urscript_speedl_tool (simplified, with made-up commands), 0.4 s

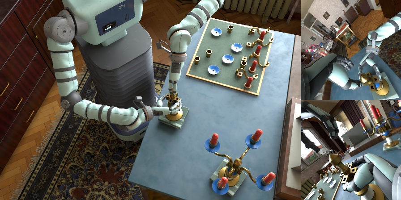R 26 1091 632, 48 17 86, 87 4 -49, 55, tips 4 10 104, 15 76 107, 2 77 105. L 31 986 631, -1 100 0, 10 0 99, 42, tips 13 -12 105, 20 -67 105, 5 -67 105. Base. Camera 1258, -5 87 50, 100 6 0

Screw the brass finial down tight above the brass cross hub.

right: speedl(in_tool([-0.033, 0.002, 0.003, 0.03, -0.01, -0.03]), a=5)
right: rq_move(128)
right: set_thumb([0.000, 0.000, 0.000])
right: set_index([0.000, 0.000, 0.000])
right: set_middle([0.000, 0.000, 0.000])
left: speedl(in_tool([0.000, 0.002, -0.002, 0.01, -0.01, -0.35]), a=5)
left: rq_move(121)
left: set_thumb([0.000, 0.000, 0.000])
left: set_index([0.000, 0.000, 0.000])
left: set_middle([0.000, 0.000, 0.000])
set_base([0.000, 0.000, 0.000])
